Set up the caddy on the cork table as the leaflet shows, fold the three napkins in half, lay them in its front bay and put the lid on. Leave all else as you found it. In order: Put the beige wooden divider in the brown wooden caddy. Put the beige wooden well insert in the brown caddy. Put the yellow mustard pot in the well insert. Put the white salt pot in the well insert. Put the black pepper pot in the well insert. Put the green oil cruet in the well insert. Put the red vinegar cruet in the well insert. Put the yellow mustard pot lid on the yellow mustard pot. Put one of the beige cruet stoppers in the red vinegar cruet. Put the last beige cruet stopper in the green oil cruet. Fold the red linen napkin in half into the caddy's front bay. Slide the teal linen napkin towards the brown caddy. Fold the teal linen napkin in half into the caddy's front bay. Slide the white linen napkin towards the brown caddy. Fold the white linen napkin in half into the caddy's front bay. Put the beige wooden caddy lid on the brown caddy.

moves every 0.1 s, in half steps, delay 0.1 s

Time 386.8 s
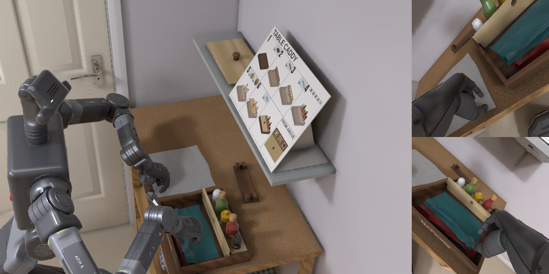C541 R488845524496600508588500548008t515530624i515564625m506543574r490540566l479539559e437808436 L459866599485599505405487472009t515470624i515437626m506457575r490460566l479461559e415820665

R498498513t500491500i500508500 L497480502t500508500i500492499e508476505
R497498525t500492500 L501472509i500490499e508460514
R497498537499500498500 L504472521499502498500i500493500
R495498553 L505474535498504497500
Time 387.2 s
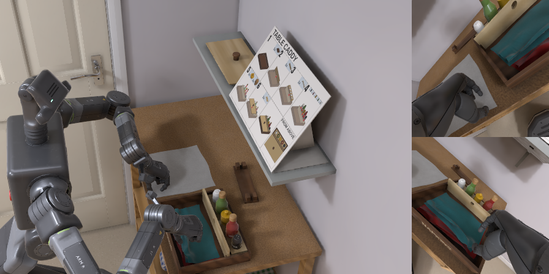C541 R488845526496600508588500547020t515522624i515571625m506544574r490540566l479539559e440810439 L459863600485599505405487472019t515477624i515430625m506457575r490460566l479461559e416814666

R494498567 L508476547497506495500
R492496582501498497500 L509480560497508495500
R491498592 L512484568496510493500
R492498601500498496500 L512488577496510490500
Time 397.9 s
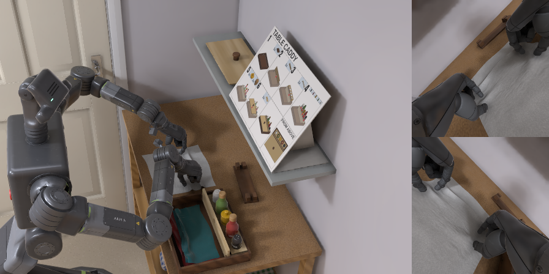C541 R488866611497600502586501550012t515527624i515567625m507542571r490540564l479539558e461831519 L475866654500600497400500496012t515472624i515434626m507456572r490460563l479461557e380804688

R496490498i500501500m500501502l501499501 Li500498500
Rm499502502 L496494498m500500501r500499502
R497496499
L497496499
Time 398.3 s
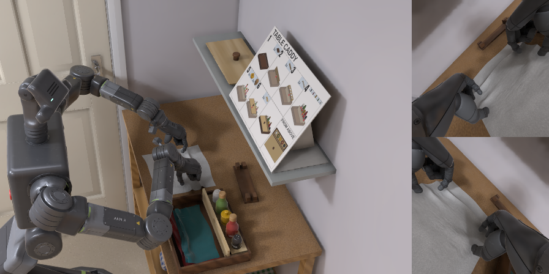C541 R488864611498600503586500550021t515522625i515572625m506543573r490540566l479539560e462830519 L475864654500600497400500496020t515478625i515429625m507456574r490460566l479461559e380804689

L497498499
R498500497
R498502497 L498502497
R498504497 L498504497
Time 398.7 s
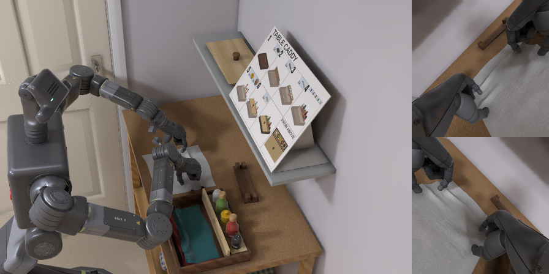C541 R487864611498600503586501550021t515522625i515572625m506543574r490540566l479539560e462830519 L475864654500600497400500496020t515478625i515428625m507456574r490459566l479461559e380804689

R499506498 L499506498
R499506498 L499506498
R499506498 L499506498
R499506498502500499500 L499506498
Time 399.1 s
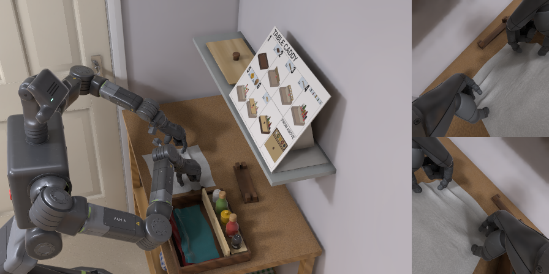C541 R487866611498600503586501550021t515522625i515572625m506543574r490540566l479539560e461831519 L475865654500600497400500496020t515478625i515428625m507456574r490459566l479461559e380804689

hold
hold
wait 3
L500496496
hold
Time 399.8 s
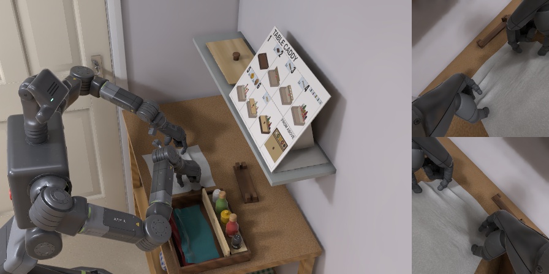C541 R487867611498600503586500550021t515522625i515572625m506543574r490540566l479539560e461831519 L475866654500600497400500496020t515478625i515428625m507456574r490459566l479461559e380805689

hold
hold
R499500498 L499500498
R499504498 L499504498498500501500
R499508498 L499506498
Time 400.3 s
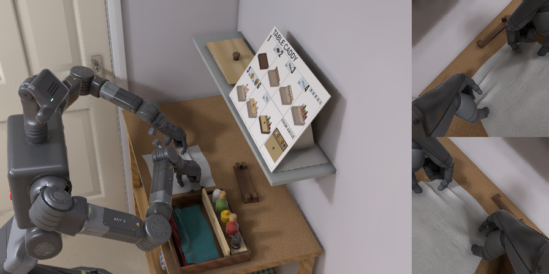C541 R487867611498600503586500550021t515521625i515572625m506543574r490540566l479539560e461832519 L475866654500600497400500496020t515478625i515428625m507456574r490459566l479461559e380805688

Rt500501500 L498508497
hold
hold
L499506498
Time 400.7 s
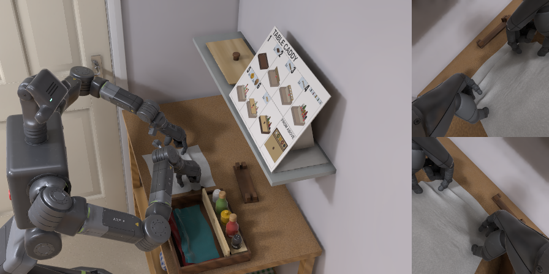C541 R487867611498600503586500550021t515522625i515572625m506543574r490540566l479539560e461832519 L475867654500600496400500496020t514478624i515429625m507456574r490459566l479461559e380805688

Lt501501500
hold
Rt501501500
hold
Rt501502500i500499500 Lt501499500i500501500
Rt501506500i500495500 Lt501495500i500505500
hold
Ri500495500 Lt501494500i500505500
R501506497t501501500i500495500 Lt500495500i500507500
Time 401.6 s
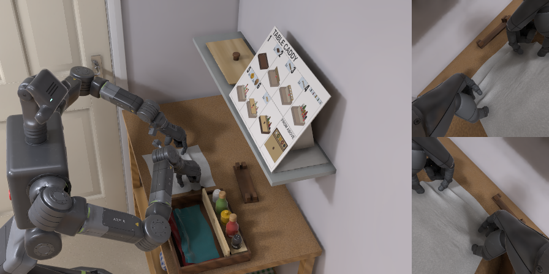C541 R487867611498600503586500550018t515522625i515568625m506543574r490540566l479539560e461832519 L475867654501600496400501496017t515475624i514430626m507456574r490459566l479461559e380805688

Ri500495500 Lt500495500i501507500
R501504497i500494500 Lt500495500i501503500
Ri500494500 Lt500496500i501502499
Ri500493500 Lt500496500
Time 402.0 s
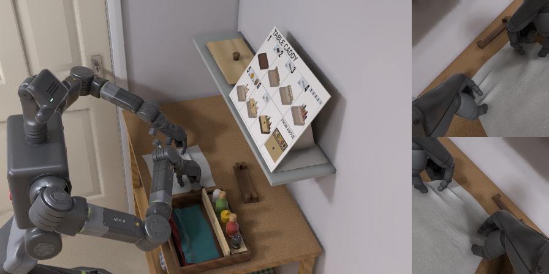C541 R487867612498600504586500550016t515522625i515563626m506544574r490540566l479539560e461832519 L475867654501600496400501496010t515468625i515432626m507456574r490459566l479461559e380805688

Ri501492499 Lt500496500
R497506495i501491499 Lt500495500
Ri502490499 L496506498t500495500
Ri501491499 Lt500494500
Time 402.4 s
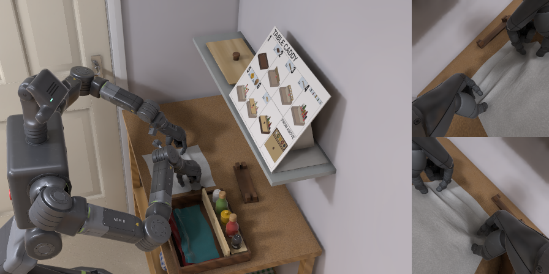C541 R488867612499600504586499550013t515523625i515560627m506544574r490540566l479539560e461832519 L475867654500600496400500496006t515466625i515433625m507456574r490459566l479461559e380805688

R498508497i502489498 L499504498t500496498i500503499r500500499
Rt500504499i501492498 Lt501491497i501508498m500500498r500500497l500500498
Rt500508498i501491497m500500499r500500499l500500499 Lt501490496i501510498m500500497l501500497
Rt500511498i501492497m501500497r500500497l500500497 Lm500500497r500500497
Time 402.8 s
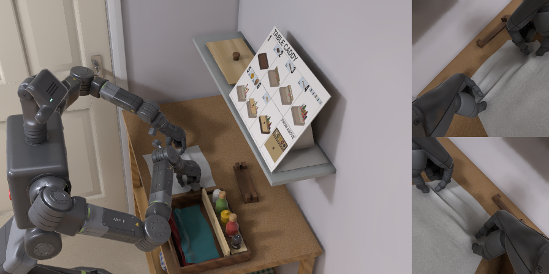C541 R487867611498600504586500550006t515525624i517549625m506544574r490540566l479539559e461832519 L474867654500600496400500496000t516460623i516440624m507456573r490459564l479461558e380805688

Rl501500497 Lm500500497r500500497l501499497
Rm500500497r500500497 L499502498m500500497
Rt500508498i500498499m500500497r500500497l501501497 L499504498m500500497r500500497l500500498
Rt501508498m500500497 Lm500500497r500500497l500500498
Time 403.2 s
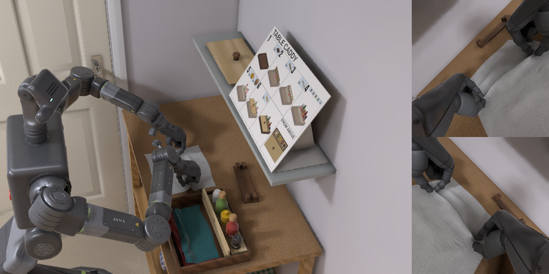C541 R487867611498600503586500550000t515529624i518544623m506544570r490540562l479539556e461832519 L475867654500600496400500496000t516457622i516442624m507456569r491459561l479460555e380805688

Rm500500497r500500497l500500498 Lm500500497l500500498
Rm500500497r500500497l500500498 Lm500500497r499499497l500499498
Rm500500497l500500498 L499506498m500500497
Rm500500497r499501497l500501498 Lm500500497l500499499
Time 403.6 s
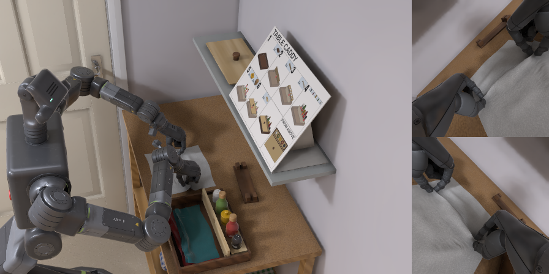C541 R487867611498600503586500550000t515529624i518544623m506544566r491540559l479540553e461832519 L475867654501600496400500496000t516457622i516442623m507456565r490459557l479460552e380805688

R502506499m500500497 Lm500499498r500499499l500499499
Rm500501498l500501499
Rr500501499l500501499 Lr500499499
Lr500499499
Rr500502499l500501499
hold
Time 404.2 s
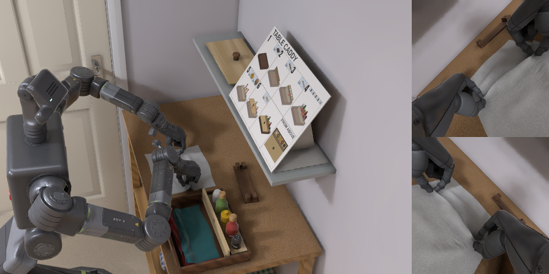C541 R487867611498600503586500550000t515529624i518544623m506545563r490543556l478542551e461832519 L475867654501600496400500496000t516457622i516443623m507455563r490457556l478459551e380805688

hold
R501504497
hold
R502506499500500500500
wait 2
L499504498
R501504497
hold
L498506497
hold
R502506499
hold
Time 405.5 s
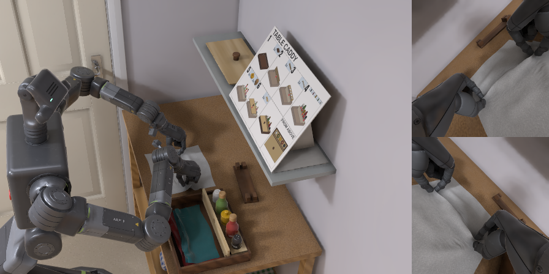C541 R487867611498600503586500551000t515529624i518544623m506545563r490543556l478542551e461832519 L475867654501600496400500496000t516457622i516442623m507455563r490457556l478459551e380805688

L499504498
hold
L499506498
R502504496
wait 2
R502498499 L498498497
R502492499 L498492497
R501486497 L499488498
R498482497 L499482498
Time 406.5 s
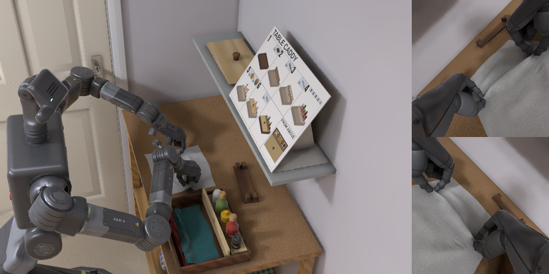C541 R487867611498600503586501551000t515530623i518544623m506545563r490543556l478542551e461832519 L475867654500600496400500496000t516457622i516442624m507455563r490457556l478459551e380805688

R497478495 L498476497
R498476497 L497472495
R500470496 L498470497
R500468496 L500468496500498500500
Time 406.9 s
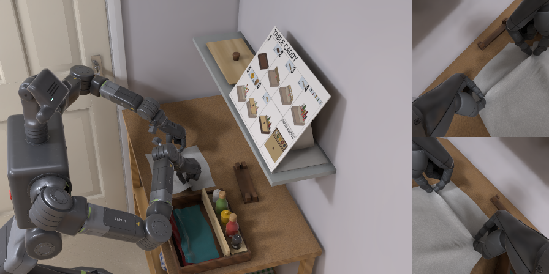C541 R487863611498600503586500550000t515530623i518545623m506545563r490543556l478542551e462830519 L475863654500600496400500496000t516457622i516442624m507455563r490457556l478459551e380803689

R499464494503502501500 L499462494498498501500
R499460494 L497460492
R500458493 L497458492
R500456493 L497458492498498501500
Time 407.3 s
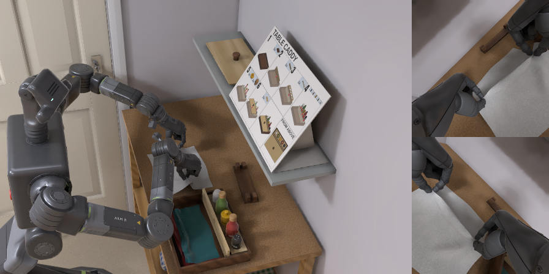C541 R487856610498600504587500550000t515530623i518545623m506545563r490543556l478542551e463828519 L474856653499600495400499495000t516457622i516442624m507455563r490457556l478459551e380801689

R497456492501500502500 L497454492
R497452492503502501500 L499452491
R499452491 L499452491499500498500
R499452491e513474502 L498452489497498499500
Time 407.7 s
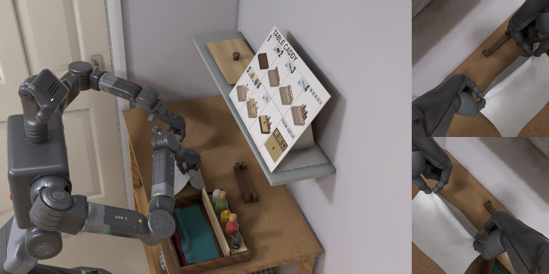C541 R487847609497600505587500549000t515530623i518545623m506545563r490543556l478542551e465824519 L474847652499600494400499494000t516457622i516442624m507455563r490457556l478459551e380799689

R499452491501500502500 L497452492
R499452491501502502500 L498452489
R499454491 L498452489498500501500
R499454494503502501500 L498454489
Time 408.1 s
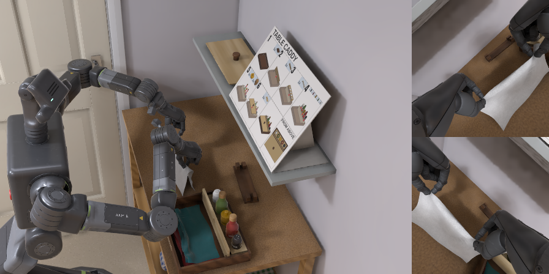C541 R487838608497600506588500548000t515530623i518545623m506545563r490543556l478542551e467820519 L474839650500600493400499493000t516457622i516442624m507455563r490457556l478459551e381796690

R499456494 L499456494498498501500
R499460494e513470499 L499462494
R499468494e515466493 L499466494
R499476494e512468493 L499474494499500498500
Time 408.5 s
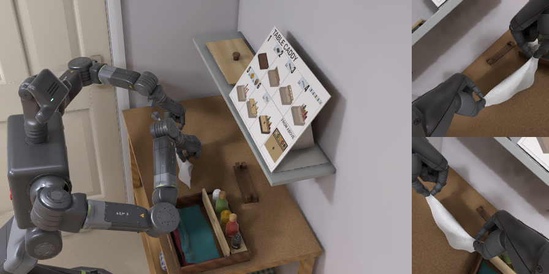C541 R487831607496600507588500548000t515530623i518545623m506545563r490543556l478542551e469815519 L474831649499600492400499493000t516457622i516442624m507455563r490457556l478459551e382794690

R500486496e507482496 L498484497
hold
R499498498
hold
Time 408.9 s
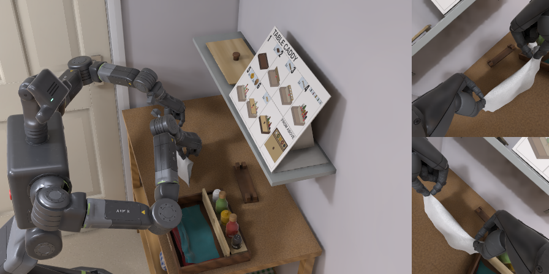C541 R487829607496600507588500548000t515530623i518545623m506545563r490543556l478542551e470812519 L474829649500600491400499493000t516457622i516442624m507455563r490457556l478459551e382794690

hold
hold
hold
hold
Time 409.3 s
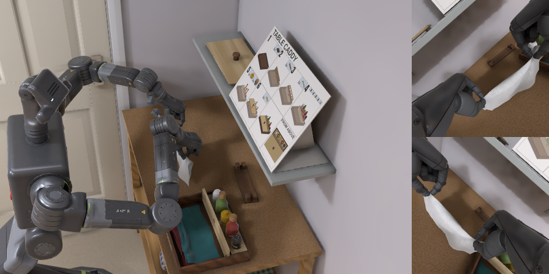C541 R487828607496600507588500548000t515530623i518545623m506545563r490543556l478542551e470812519 L474829649500600491400499493000t516457622i516442624m507455563r490457556l478459551e382794690

hold
hold
hold
hold
